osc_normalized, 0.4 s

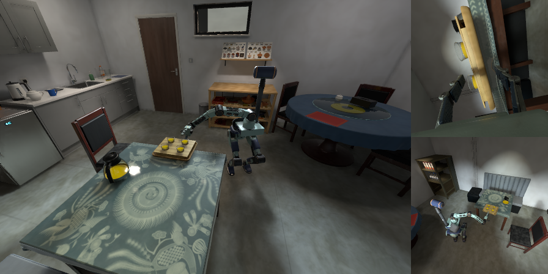R 211 -744 785, 92 -39 0, 0 0 -100, 85. Base. Camera 1498 -720 1579, -84 13 -52, 16 99 -1

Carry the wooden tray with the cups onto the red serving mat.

[0.228, -0.098, 0.002, 0.000, 0.000, 0.000, -0.23, 0.000, 0.000, 0.000]
